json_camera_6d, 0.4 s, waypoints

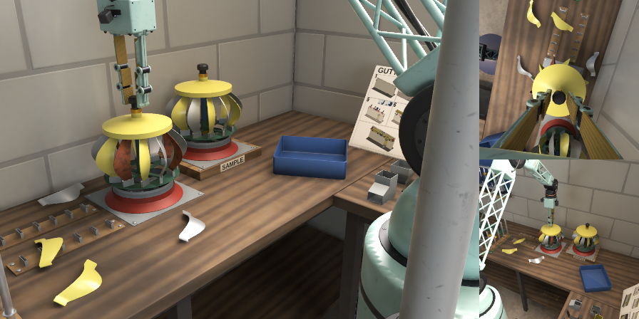R -270 -164 1200, 1 92 38, -81 -22 55, 43. Base. Camera 1371, -1 -92 -38
{"arm": {"position": [-0.270, -0.164, 1.200], "rotation": [-0.586, 0.316, -0.746, -0.810, -0.216, 0.546], "gripper": 0.043}, "base": [0.000, 0.000, 0.000]}

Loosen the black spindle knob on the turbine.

{"arm": {"position": [-0.270, -0.165, 1.199], "rotation": [-0.966, 0.110, -0.235, -0.260, -0.366, 0.894], "gripper": 0.043}, "base": [0.000, 0.000, 0.000]}
